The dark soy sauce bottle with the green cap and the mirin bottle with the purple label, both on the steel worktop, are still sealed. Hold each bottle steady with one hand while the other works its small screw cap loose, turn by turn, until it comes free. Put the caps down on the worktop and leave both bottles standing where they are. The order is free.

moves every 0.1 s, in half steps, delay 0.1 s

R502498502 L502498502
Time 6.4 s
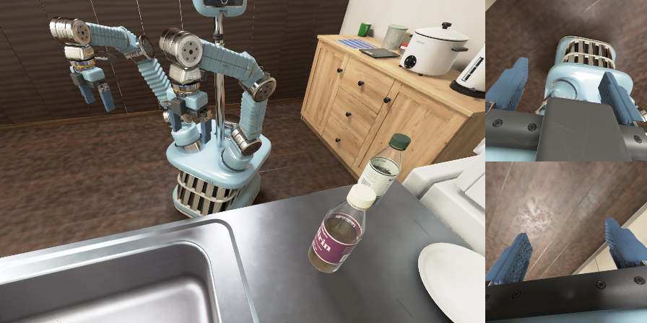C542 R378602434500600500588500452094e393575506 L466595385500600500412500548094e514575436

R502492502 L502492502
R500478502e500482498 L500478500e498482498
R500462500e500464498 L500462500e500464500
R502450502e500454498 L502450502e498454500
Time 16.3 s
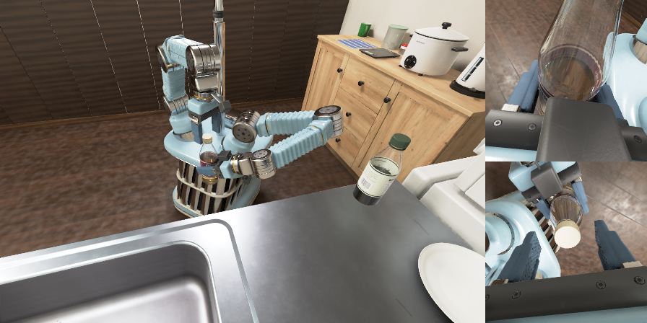C542 R476605398499600500440500420070e438567466 L470638401414538536538499592060e582605429

R500494504
hold
R500494504
R498496504
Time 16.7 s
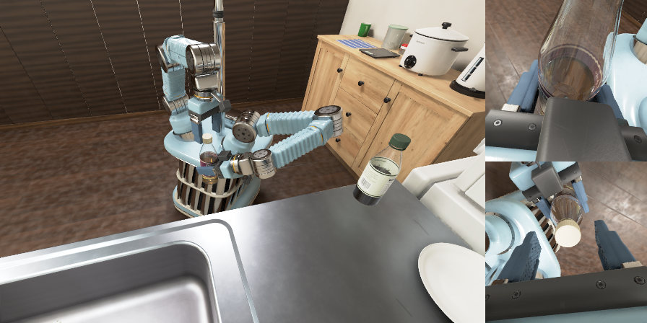C542 R476605398499600500440500420070e438567466 L470638401414538536538499592060e582605429

hold
hold
R500502502500500498500
R500506502
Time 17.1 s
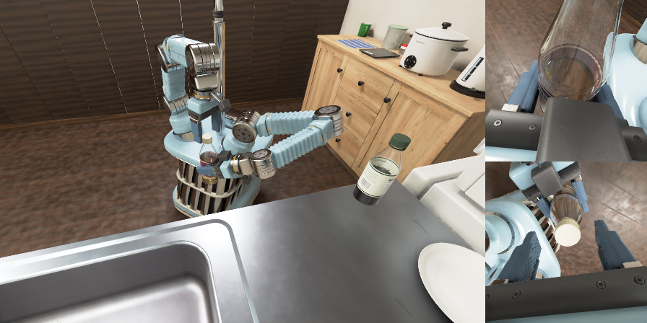C542 R476605398500600500440500420070e438566466 L470638401414538536538499592060e582605429

R498510502
R498510502500500500460
R498506502500500500460
R498502502498500500460
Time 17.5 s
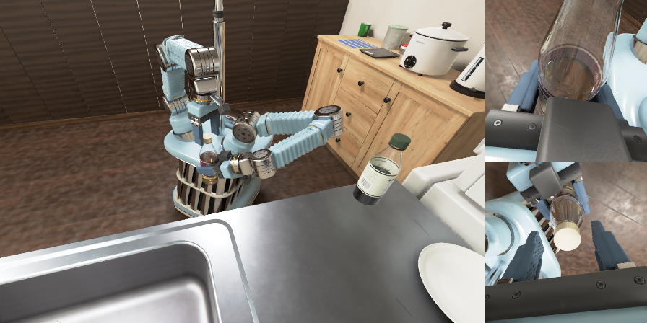C542 R475607398500600500440501420056e437566467 L470638401414538536538499592060e582605429

R498498502498500500460
R500498504500500500466
hold
hold
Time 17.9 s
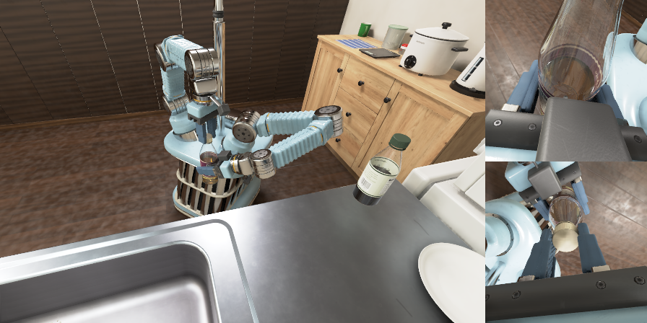C542 R475608398500600500440500420031e437566467 L470638401414538535538500592060e582605429

R500496502500484500500
R500496502500462500500
R500498504500432500500 L500496502500502500500
R500496504500406500500
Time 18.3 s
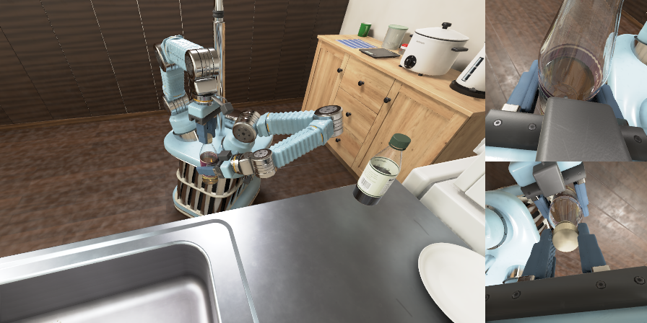C542 R475608398500600500455500411031e437566467 L470638400414537535537500593060e582605429

R498496504500392500500
R498496504500384500500
R498496504500382500500
R500496502500380500500
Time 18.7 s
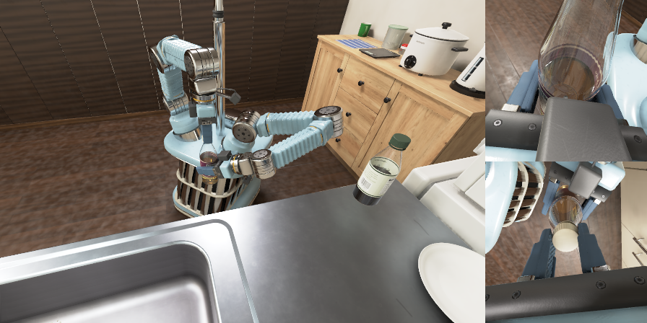C542 R475608398501600499532499405031e434566465 L469638401414537535538500592060e582605429

R500496502500382502500
R500496502500382502500e486512480
R498496504500382502500
R498496504500380500500
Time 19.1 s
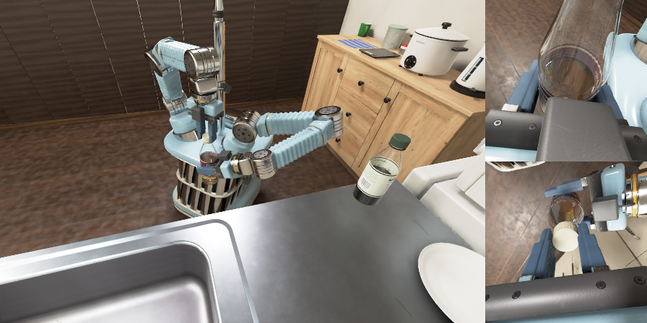C542 R476607398501600500592499462031e431568462 L470638401414537535538501592060e582605429

R498496504500380502500
R500496502500382502500
R500496502500382502500
R498496502498382500500
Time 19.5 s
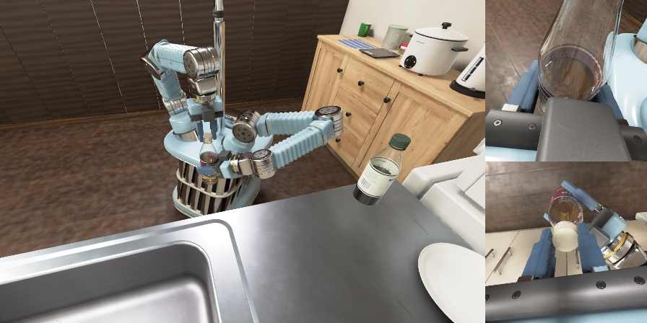C542 R475607398501600501589499545031e428570460 L470638401414537535538500592060e582605429

R498494504498380500500
R498494504498382502500
R500494502498382502500
R500496502498380500500
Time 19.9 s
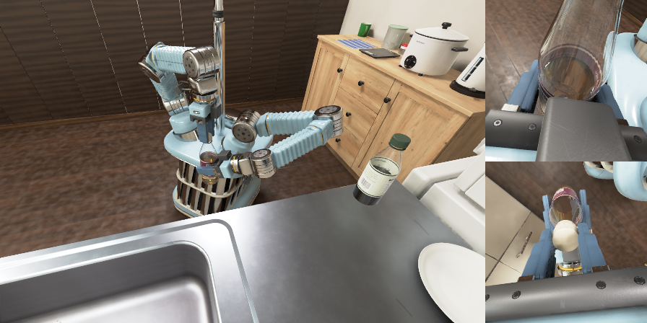C542 R475607398500600500523499597031e426571457 L470638401414538535538501592060e582605429

R500496502498382500500e490516483
R500494502498382500500
R500494502498382500500
R500494502498382500500
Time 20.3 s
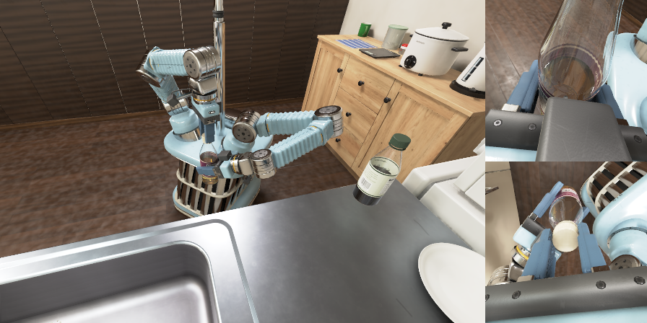C542 R475607398500600501441499581031e424574454 L470638400414538535538500592060e582605429

R500492502498382500500
R500492502498382498500
R498494504500388500500
R500494504500398500500
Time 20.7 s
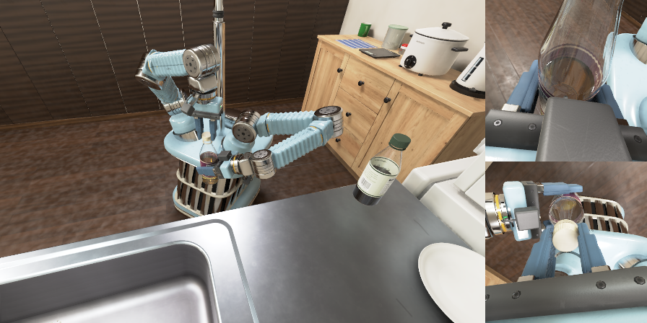C542 R475606398501600500400501509031e423576452 L470638400414537536538500592060e582605429

R500494502500422500500e502514486
R500496502500446500500
R500498502500472500500
hold
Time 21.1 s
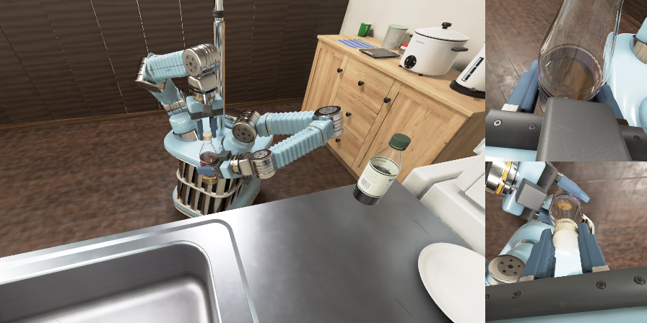C542 R475606398500600500409500459031e423578450 L470638400414537536538500592060e582605429

hold
hold
R500496502500500500517
hold
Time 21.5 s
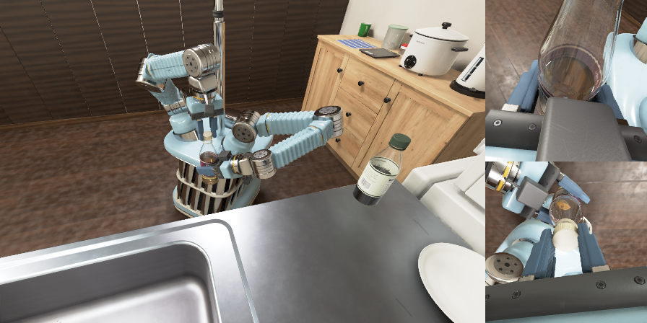C542 R475606398500600500410500457031e423579450 L470638401414537536538500592060e582605429

hold
R498498504
hold
R500500502498500500500
